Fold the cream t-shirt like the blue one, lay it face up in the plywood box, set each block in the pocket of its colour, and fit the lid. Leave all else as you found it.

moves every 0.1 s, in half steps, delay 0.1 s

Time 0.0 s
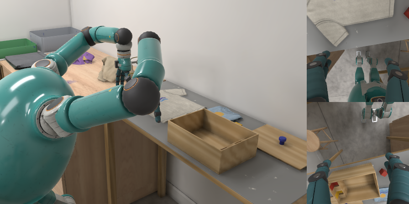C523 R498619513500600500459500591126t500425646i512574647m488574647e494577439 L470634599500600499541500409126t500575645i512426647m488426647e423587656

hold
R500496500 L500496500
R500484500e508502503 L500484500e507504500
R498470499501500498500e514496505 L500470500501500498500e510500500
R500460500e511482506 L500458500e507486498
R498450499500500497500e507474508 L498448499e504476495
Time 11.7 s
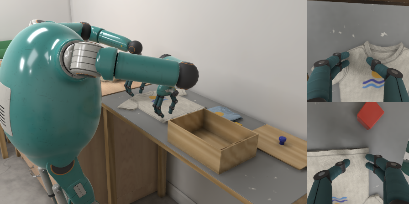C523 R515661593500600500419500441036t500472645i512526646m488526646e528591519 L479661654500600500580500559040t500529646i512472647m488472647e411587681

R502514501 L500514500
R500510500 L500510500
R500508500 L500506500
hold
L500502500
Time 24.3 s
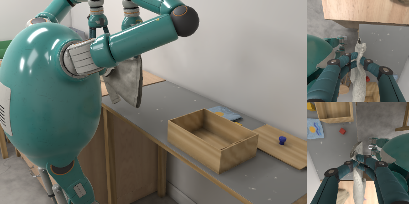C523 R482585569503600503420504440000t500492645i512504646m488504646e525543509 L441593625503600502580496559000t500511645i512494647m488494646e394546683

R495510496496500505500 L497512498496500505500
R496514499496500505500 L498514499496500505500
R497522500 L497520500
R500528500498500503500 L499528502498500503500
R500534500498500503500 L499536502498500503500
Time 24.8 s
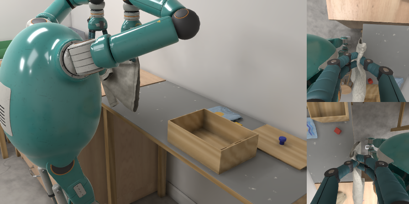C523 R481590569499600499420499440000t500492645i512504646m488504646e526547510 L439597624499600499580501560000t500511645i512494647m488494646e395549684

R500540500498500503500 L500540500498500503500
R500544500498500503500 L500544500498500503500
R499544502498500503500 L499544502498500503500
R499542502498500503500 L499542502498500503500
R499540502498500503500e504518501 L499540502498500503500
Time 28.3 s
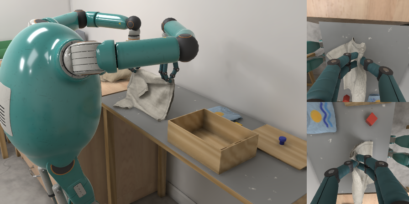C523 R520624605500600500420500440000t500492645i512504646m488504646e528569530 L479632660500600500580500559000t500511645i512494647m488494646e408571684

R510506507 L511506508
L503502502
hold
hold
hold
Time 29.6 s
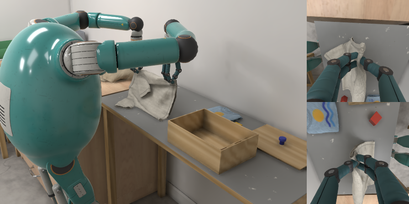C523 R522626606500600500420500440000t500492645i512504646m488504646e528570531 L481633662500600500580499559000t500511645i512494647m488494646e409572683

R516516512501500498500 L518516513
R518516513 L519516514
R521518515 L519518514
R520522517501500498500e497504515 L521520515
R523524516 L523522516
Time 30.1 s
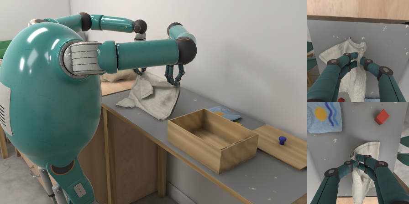C523 R527631610501600501420501440000t500492645i512504646m488504646e527572534 L486637666500600500580500560000t500511645i512494647m488494646e413575682

R524524518502500497500 L524522515
R524528518 L523524516
R526530519 L523526516
R526532522502500497500 L521526515
R528532520 L522528514
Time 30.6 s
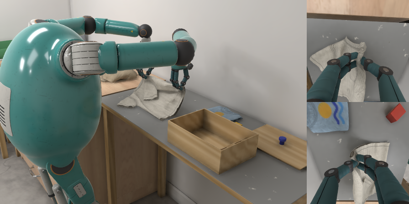C523 R534638615503600502420503441000t500492645i512504646m488504646e525576539 L492644670500600500580500559000t500511645i512494647m488494646e419579679

R529534521504500495500 L521530515
R531536522504500495500 L521530515
R529538521504500495500 L521528512
R526538519504500495500 L521528512
R521534515504500495500 L516526512
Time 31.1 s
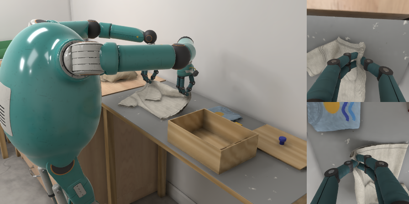C523 R542649621507600505420508441000t500492645i512504646m488504646e523582545 L498652674500600500580500559000t500511645i512494647m488494646e424583675

R515530511505500496500 L513524509
R510526507 L513524509
R505526504 L511524508
R503522502 L509520509
R502518501 L508516506
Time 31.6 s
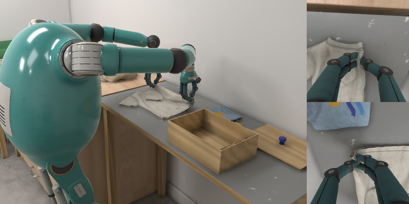C523 R545657623508599507420511441000t500492645i512503646m488504646e521586547 L501659677500600500580500559000t500511645i512494647m488494646e428587671

R500514500498500503500 L505510504
R497514498496500505500 L503508502
R492512497496500505500 L502506501
R492510494496500505500 L503506500
R489508492496500505500 L503504500
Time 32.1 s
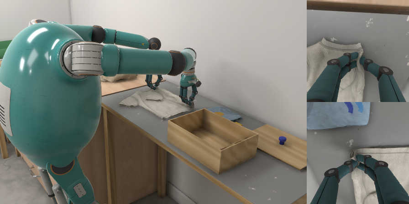C523 R544660622506600505420507441000t500492645i512504646m488504646e520588549 L502662678500600500580500559000t500511645i512494647m488494646e429588670

R487508491495500504500 L500504500
R487508491495500504500 L499502502
R487506491498500503500
R489504492498500503500 L502500501
R491502491498500503500
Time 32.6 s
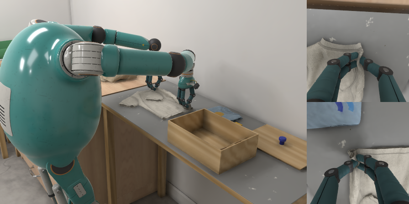C523 R540662620502600501420502440000t500492645i512504646m488504646e520589548 L502663678500600500580500559000t500511645i512494647m488494646e430588670

R494502495
R497500498
hold
hold
R506502502t500531479i500476486m500477486 L502500501t500469480m500523487
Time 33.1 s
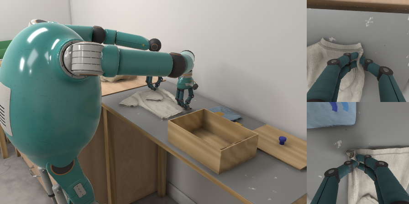C523 R539663619500600500420500440000t500492645i512504646m488504646e520589547 L503663678500600500580500559000t500511645i512494647m488494646e430588670

R508502506t500520487i500487492m500487492 L503500502t500479487i500516490m500512492
R509502509t500496497i500509499m500509499 L505500504t500501497i500494498m500492499
R508500506t500479500i500524501m500524501 L505500504t500517500i500479499m500479500
R506500505t500475501i500528501m500527501 L503500502t500521501i500475500m500477501
R506502505t500478502i500524501m500524501 L503498502t500520502m500480501
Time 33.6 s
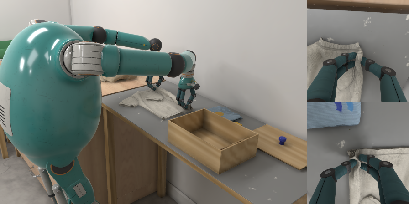C523 R541663620500600500420500440026t500477645i512520646m488521646e519590550 L504663678500600500580500559025t500522645i512480646m488479646e431589669

R504502505t500490501i500511500m500510500 L505498504t500509501i500490501m500491501
R503500502t500498500i500503500 L505500504t500502500
R502500501m500499500 L505500504i500500501
L505500504t500499500i500501500m500501500
L505500504
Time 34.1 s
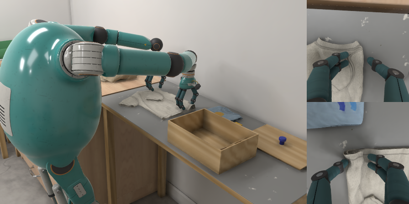C523 R542663621500600500420500440046t500468645i512531646m488531646e518590551 L505662679500600500580500559044t500531645i512470647m488470647e432588668

R500502500 L503500502
L503498502
L505500504
L505500504
L503500502
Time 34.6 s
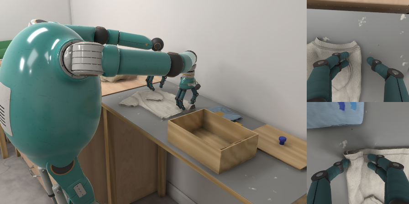C523 R542664621500600500420500440046t500468645i512531646m488531646e518590551 L506662680500600500580500559043t500530645i512471647m488471647e434589666

L503498502
hold
hold
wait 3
L498502499
hold
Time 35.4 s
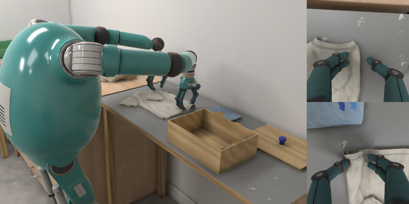C523 R542664621500600500420500440046t500468645i512531646m488531646e518590551 L506662680500600500580500559043t500530645i512471647m488471647e435588666

hold
hold
R502492501t500503500i500498500m500498500 L500488500t500499500i500501500m500501500
R502484501t500512497i500491498m500491498 L498478499
R502476501t500504500i500497500m500497500e504480501 L497470498
R502476501t500513497i500489498m500489498 L492470497
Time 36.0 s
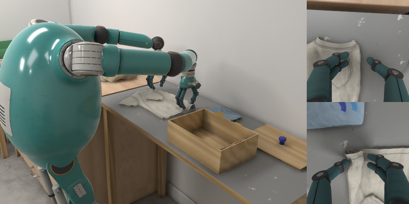C523 R542661621500600500420500440036t500474644i512527646m488527646e519588551 L506659680500600501580499559041t500530645i512471647m488471647e433586667

R502474501t500496501i500502501m500502501 L492470494
R500474500t500495501 L490472493
R500474500 L488470489
R498472499t500496501 L483470485
R495470496 L479470478
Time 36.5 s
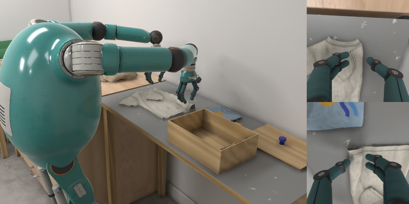C523 R543654621500600500420500440038t500472645i512527646m488527646e520584550 L503651678500600501580499559041t500529645i512471647m488471647e429582672

R490470493 L474470474
R485470489 L472470470
R481470486 L469472468
R476470482 L469476465
R472472480 L467482464
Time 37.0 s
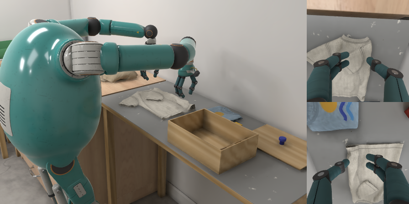C523 R539646619501600500420501440039t500471645i512527646m488527646e522580546 L497643671501600501580499559041t500529645i512471647m488471647e422578677

R472478480 L467488464
R472482480 L467492467
R472486480 L470494466
R474490481e508488479 L470494466
R475494480 L469494465
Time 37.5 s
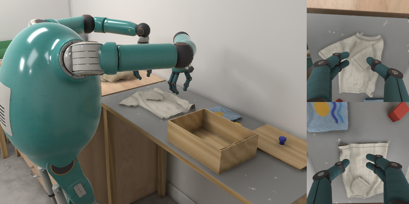C523 R532640614501600500420501440039t500471645i512527646m488527646e526578538 L488640661501600501580499559041t500529645i512471647m488471647e416576680

R474494481 L469496465
R474494481 L470496466
R474496481 L472498467
R474498481 L472498467
R474498481 L473498468
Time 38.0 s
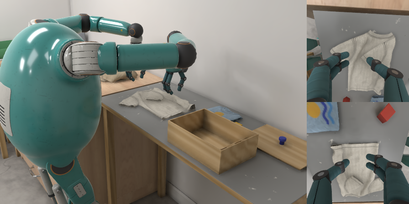C523 R525638608500600500420501440039t500471645i512527646m488527646e527576533 L480638652501600500580499559041t500529645i512471647m488471647e411575682

R476498482 L475498470
R476498482 L475500470e496492502
R477498484 L476500472
R479498485 L479500475
R482500487 L482500477
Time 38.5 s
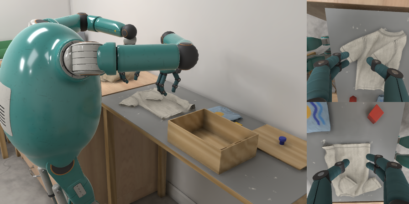C523 R517638603500600500420500440039t500471645i512527646m488527646e529576528 L472638642501600500580499559041t500529645i512471647m488471647e409574683

R484500488 L484500481
R490500493 L490500490
hold
hold
hold
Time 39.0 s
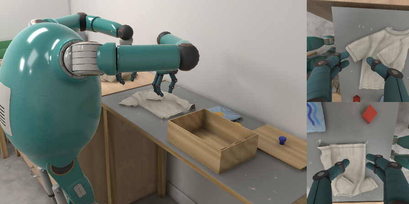C523 R514638601500600500420500440039t500471645i512527646m488527646e529576527 L469638639501600500580499559041t500529645i512471647m488471647e409574684

hold
hold
L501498498
hold
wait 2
R498510499t500505500i500496500m500495500 L500512497t500495500i500505500m500505500
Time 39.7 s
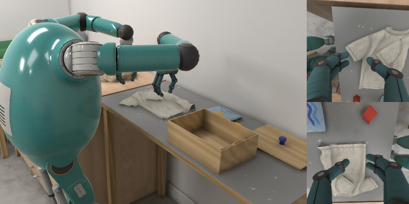C523 R515638601500600500420500440039t500471645i512527646m488527646e529576527 L469638639500600500580500559041t500529645i512471647m488471647e409574683

R498522499 L498524496
R497532498t500505500i500496500 L495530494t500499500i500501500m500501500
R497534498t500501500i500499500m500499500 L495532494t500492498i500507499m500507499
R497536498t500508498i500494499m500495499 L496536492t500499500i500501500m500501500
R497538498t500502500i500498500m500498500 L496538492t500492498i500506498m500506498
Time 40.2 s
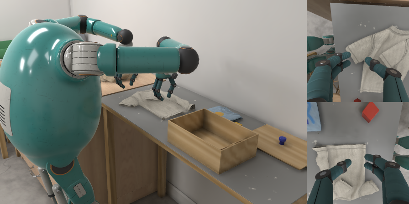C523 R514644601500600500420500440030t500476645i512524646m488523646e529579527 L468644638500600500580500560033t500525645i512475647m488475647e409578683

R496538499t500507498i500495499m500495499e499512502 L496538492t500502501i500499500m500499500
R496536499t500498501i500501501m500501501 L495536494
R498534499i500500501 L496536495
R498534499i500501501m500502501 L499534494
R498530499 L498530496
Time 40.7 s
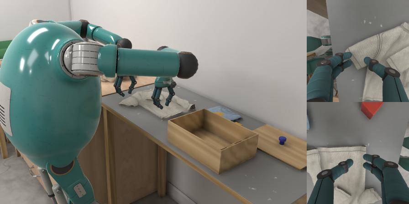C523 R513655600500600500420500440025t500479645i512521647m488521647e528585527 L467655636500600500580500559029t500524645i512477646m488477646e410585682

R498528499 L498528499
R500526500 L500526500
R500522500 L500522500
R500518500 L500518500
R500518500 L500518500
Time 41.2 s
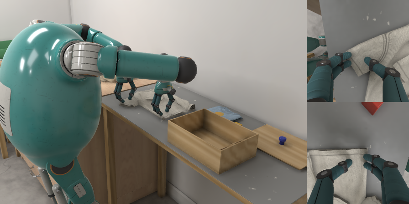C523 R513662600500600500420500440026t500478645i512521647m488521647e527588527 L467662635500600500580500559030t500524645i512477646m488477646e410589682

R500516500 L500516500
R500512500 L500512500
R500510500 L500508500
R500508500 L500508500
Lm500500501
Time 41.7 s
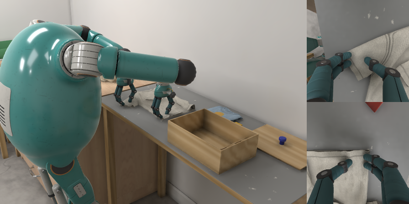C523 R513665600500600500420500440026t500478645i512521647m488521647e527590528 L467665635501600500580500559030t500524645i512477646m488477646e410590681

Ri500501500 L502508501i500499501
hold
hold
R503506502t500504500i500497500m500497500 L503508502t500496500i500503501m500503501
R505506504t500505500m500496500 L505508504t500495500i500504500m500504500
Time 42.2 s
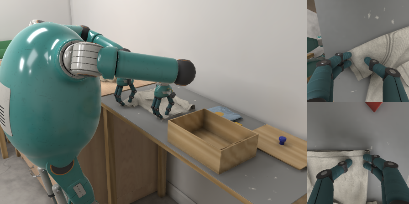C523 R512665600500600500420500440025t500478645i512520646m488520646e527590528 L467665635500600500581500559030t500524645i512477646m488477646e410590681

R506506505 L506508505
R506506505t500505500i500496501m500496501 L505508506t500495500i500505500m500504500
R505506504t500504500m500497501 L505508506t500496500m500504500
R506506502t500504501i500497501m500497501 L505508506t500496501i500504501
R506506502t500504500i500496500m500496500 L505508506t500496501i500504501m500503501
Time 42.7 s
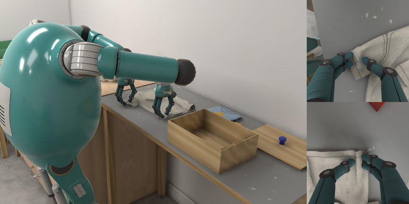C523 R513665601500600500420500440015t500484645i512516646m488516646e527590528 L468665636500600500580500559019t500518645i512482646m488482646e411590681

R508506503t500505500i500495500m500496500 L505508506t500496501i500504501m500503501
R506506505t500505500m500495500 L504508505t500495500i500504500m500503501
R505506504t500505500i500496500 L504508505t500495500i500505500m500504500
Rt500505500i500496500m500496500 Lt500495500i500505500m500504500
Rt500505500i500496500m500496500 Lt500495500m500504500
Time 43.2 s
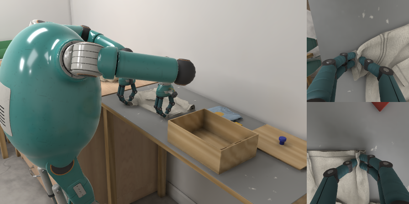C523 R515665602500600501420500440002t500491646i512510646m488510646e527590529 L470665637501600500580500559005t500510645i512488646m488487646e411590681

Rt500505500i500496500m500496500 Lt500495500i500504500m500504500
Rt500501500i500495500m500495500 Lt500495500i500504500m500504500
Rt500500499m500495500 Lt500495500i500505500
R501508498i500494499m500494499 Lt500501500i500505500m500504501
Ri500493499m500494499 Lt500501499i500506499m500505500
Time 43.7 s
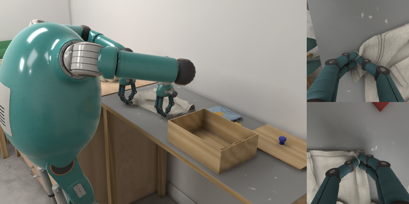C523 R515665602500600501420500440000t500491646i512508647m488507647e527590529 L470665637501600500580499559000t500506646i512492647m488491647e411590681

Rm500499499 Li500501499m500505500
Rt500509496i500494497m500494497 Lm500506499
Rt500521489i500485492m500485492
Rt500531480i500477486m500476486 Lt500490496i500508497m500507497
Rt500533478i500475485m500475485 Lt500478488i500518492m500516492
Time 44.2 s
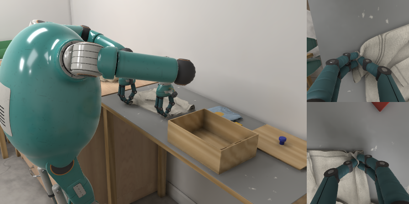C523 R515665602500600501420501440000t500491645i512505646m488505646e527590529 L469665637501600500581499559000t500508646i512493646m488495647e411590681

Rt500532479m500476486 Lt500469479i500525486m500524486
Ri500476486m500477487 Lt500469479i500524486m500524486
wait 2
R500502500 L499500502
R500498500 L499492502
R501494498 L502484501
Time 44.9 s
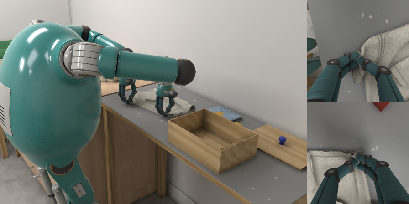C523 R515665602500600500420500440000t500492645i512505646m488503645e527590529 L470665637501600500580500559000t500507645i512495646m488495646e411590681

R501490498 L503478502
R500488500 L503478502
R500488500 L505478504
R502488501 L508476506
R502488501 L508476506
